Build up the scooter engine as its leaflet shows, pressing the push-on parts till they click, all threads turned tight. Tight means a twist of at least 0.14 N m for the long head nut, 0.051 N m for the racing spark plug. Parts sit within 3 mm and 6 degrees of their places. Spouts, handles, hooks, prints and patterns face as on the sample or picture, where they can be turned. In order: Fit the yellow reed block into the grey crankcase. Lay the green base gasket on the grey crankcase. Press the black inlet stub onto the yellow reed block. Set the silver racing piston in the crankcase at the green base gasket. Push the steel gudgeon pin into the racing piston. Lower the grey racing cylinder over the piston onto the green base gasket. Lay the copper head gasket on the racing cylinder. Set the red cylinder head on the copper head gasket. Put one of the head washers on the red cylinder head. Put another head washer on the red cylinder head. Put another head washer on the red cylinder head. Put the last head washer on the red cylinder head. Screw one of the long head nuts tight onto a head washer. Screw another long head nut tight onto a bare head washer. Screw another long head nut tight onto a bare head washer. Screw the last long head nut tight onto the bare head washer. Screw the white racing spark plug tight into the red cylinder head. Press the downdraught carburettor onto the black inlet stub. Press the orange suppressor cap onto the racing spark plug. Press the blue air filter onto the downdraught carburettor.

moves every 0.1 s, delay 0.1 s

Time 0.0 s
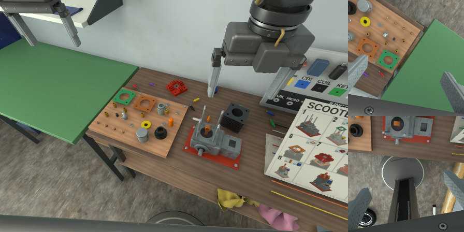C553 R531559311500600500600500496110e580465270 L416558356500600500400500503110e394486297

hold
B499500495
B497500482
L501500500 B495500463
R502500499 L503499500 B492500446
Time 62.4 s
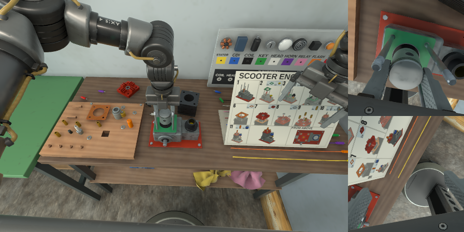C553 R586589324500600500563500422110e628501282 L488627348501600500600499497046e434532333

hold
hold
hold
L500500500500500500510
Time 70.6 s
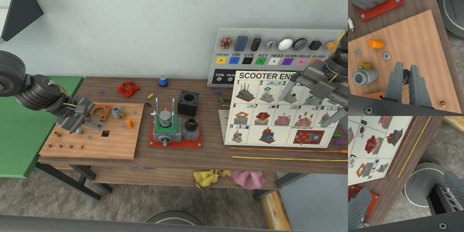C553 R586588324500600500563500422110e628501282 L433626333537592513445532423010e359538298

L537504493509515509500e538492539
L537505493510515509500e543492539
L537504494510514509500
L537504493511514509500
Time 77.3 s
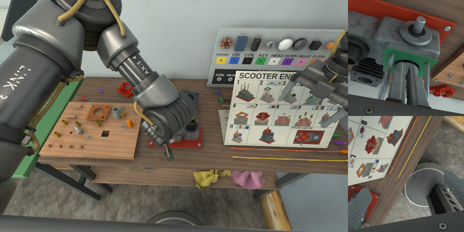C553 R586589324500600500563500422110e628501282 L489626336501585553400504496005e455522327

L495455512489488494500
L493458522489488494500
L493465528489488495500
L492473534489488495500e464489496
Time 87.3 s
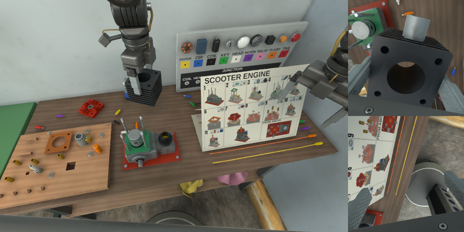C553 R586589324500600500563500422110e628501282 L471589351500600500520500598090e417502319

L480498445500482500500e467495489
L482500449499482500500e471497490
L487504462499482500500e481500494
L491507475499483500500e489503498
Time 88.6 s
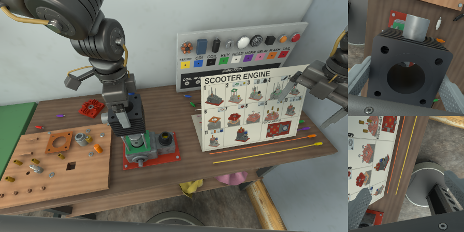C553 R586589324500600500563500422110e628501282 L462593326500600500481500598090e404504317

L500506499
L500507499
L500509500
L500510500
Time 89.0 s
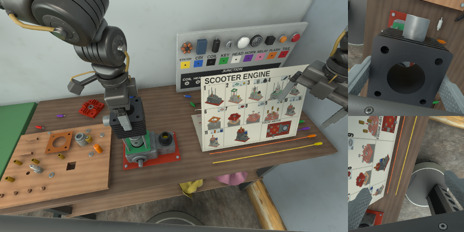C553 R586589324500600500563500422110e628501282 L462597326500600500481500598090e405506318

L500506499
L500501499
hold
hold
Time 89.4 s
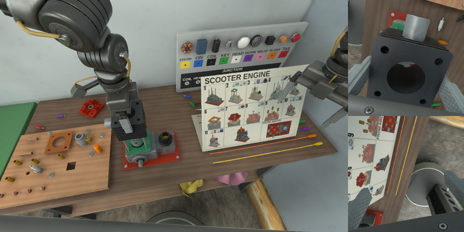C553 R586589324500600500563500422110e628501282 L462599325500600500481500598090e405507319

hold
L500511500e503506504
L500523500e505516509
L500529500e505520511
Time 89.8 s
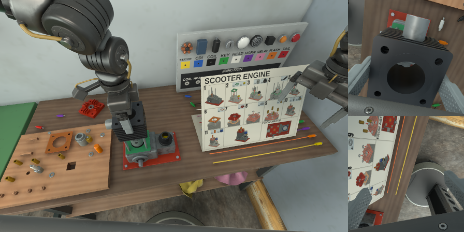C553 R586589324500600500563500422110e628501282 L462604326500600500481500598090e406510321

L500528500e505519510
L500528500e505520510
L499529499500500500500e504523510
L499527499e504520508
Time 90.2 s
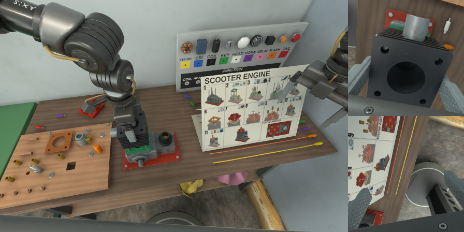C553 R586589324500600500563500422110e628501282 L462616326500600501481499598091e408519326

L500527500
L500523500
L500518499
L499511499
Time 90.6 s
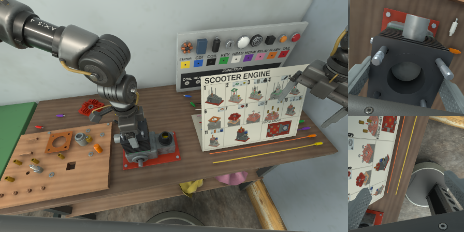C553 R586588324500600500563500422110e628501282 L462623326500600500481500598091e409525328

hold
hold
hold
hold
L499506499
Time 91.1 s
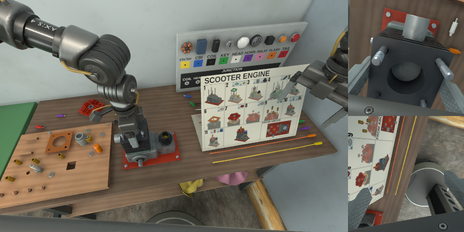C553 R586588324500600500563500422110e628501283 L462623326500600500481500598091e408525328

L499502499500500500510
L499501499500500500509
hold
hold
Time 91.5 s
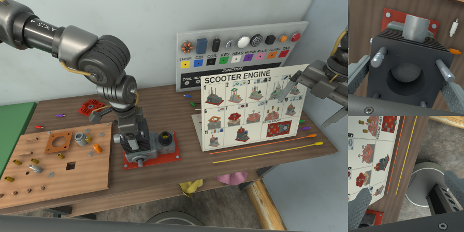C553 R586588324500600500563500422110e628501282 L462624325500600500481500598100e409525328

hold
hold
hold
L500489501
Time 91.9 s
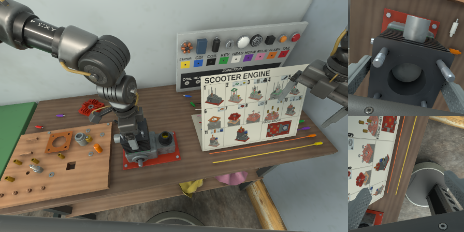C553 R586588324500600500563500422110e628501282 L462624325500600500481500598100e408525328

L500476500
L500466500
L499463499500500500503e496471487
L495464500e492471485
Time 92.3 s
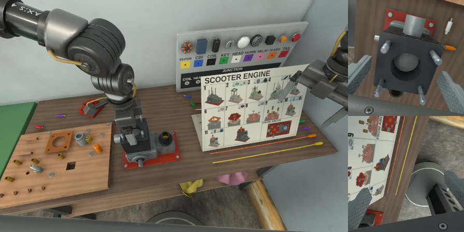C553 R586588324500600500563500422110e628501282 L462612326500600500481500598100e407516324

L489469501
L473484502
L459499503
L449513504
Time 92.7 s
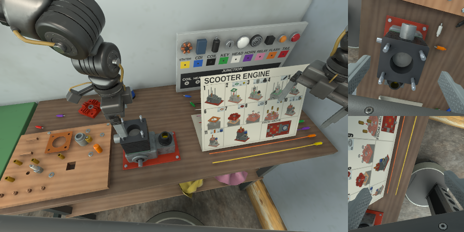C553 R586589324500600500563500422110e628501282 L452604326500600500481500598103e395511318

L448520504
L448524503e458520483
L449524503500500501500
L449524504
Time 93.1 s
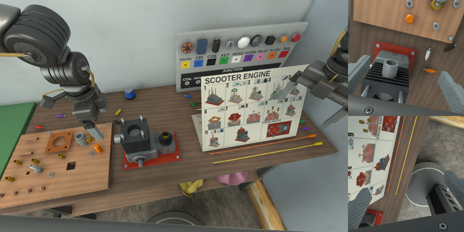C553 R586589324500600500563500422110e628501282 L432613328500600500481500598103e378520311

L449525504
L448525504
L449524504e468520474
L449524504e472519474
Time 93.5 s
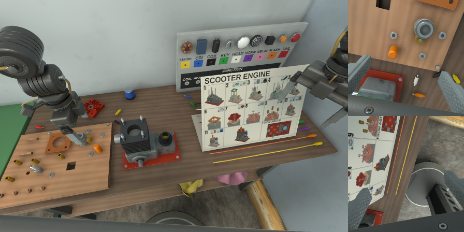C553 R586589324500600500563500422110e629501282 L411623329500600500481501598103e363530300

L450523504e475517474
L449524503
L450525504
L453528503e482526479
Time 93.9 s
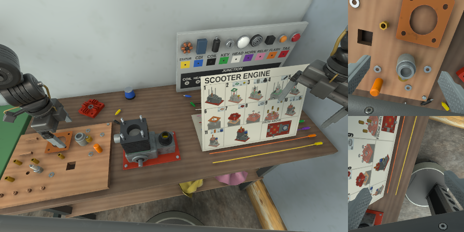C553 R586588324500600500563500422110e628501282 L390633330500600500481500598103e353537290

L460529503e486527483
L473526502e492524490
L487520502
L496511501
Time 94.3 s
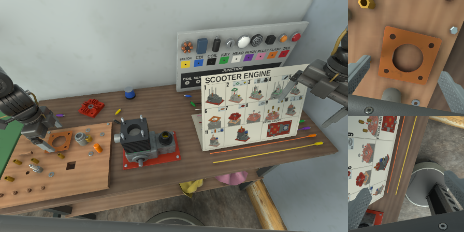C553 R586588324500600500563500422110e629500282 L378643331500600500481500598103e350546285

hold
hold
hold
hold
L500506500
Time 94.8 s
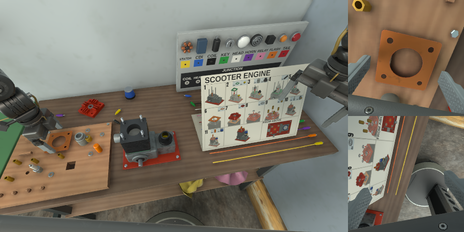C553 R586588324500600500563500422110e628501282 L378644331500600500481500598103e350546286

L500511500
L499513499
L500510499
L500506500
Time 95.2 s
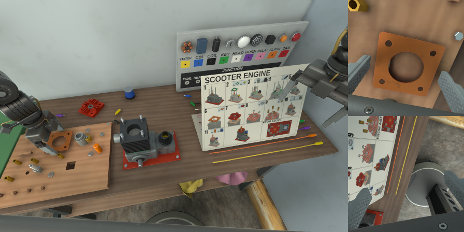C553 R586588324500600500563500422110e628500282 L378649331500600500481500598103e350548286

hold
hold
L500500500500500500484
hold
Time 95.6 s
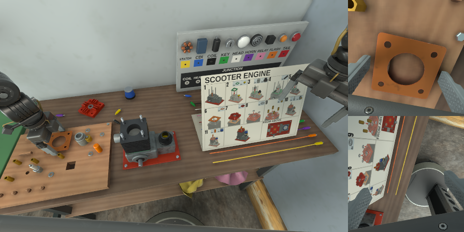C553 R586588324500600500563500422110e628501282 L378649331500600500481500598099e350548287

hold
hold
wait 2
L502488499
L505476499
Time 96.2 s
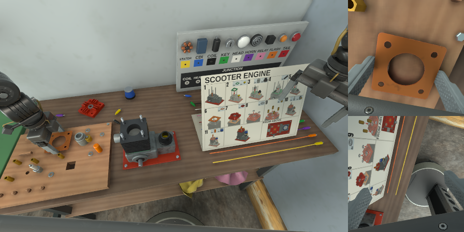C553 R586588324500600500563500422110e628500282 L378648331500600500481500598090e350548286

L516465499
L528462497
L539462497
L545466497
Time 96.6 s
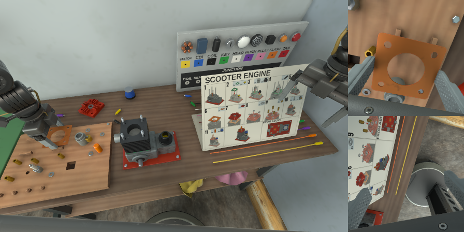C553 R586588324500600500563500422110e628501282 L388633330500600501481499598090e351542288

L548470497e518478524
L549472497e523472527
L549472496e526472527
L550472496e529470526
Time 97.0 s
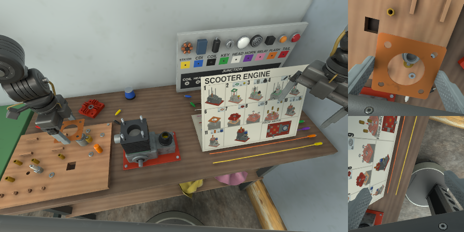C553 R586589324500600500563500422110e628501282 L407623329499600500481500598090e360533298

L550472496e534467525
L549472496e536466523
L549472496
L549472497
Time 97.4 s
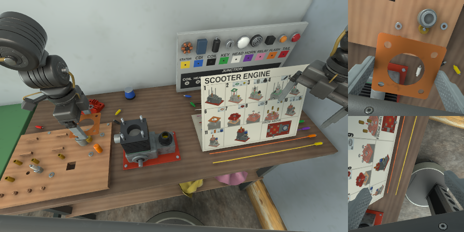C553 R586589324500600500563500422110e628501282 L427611328499600500481500598090e374520308

L549474497
L550475496
L550478496e543477514
L549484496
